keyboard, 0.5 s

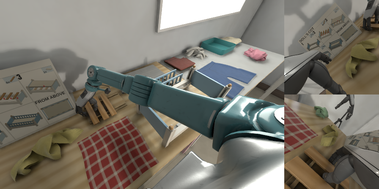R -282 500 360, 0 100 0, -80 0 -60, 40, tips 15 19 124, 22 74 125, 5 74 125. L -474 383 47, 0 100 0, 58 0 -81, 96, tips 15 12 123, 21 -106 124, 4 -106 125. Base. Head -35 46. Camera 1303, 0 72 70, 100 0 0

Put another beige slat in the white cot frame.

R> d1 f3 x1 thumb 0 2 0 index 0 -2 0
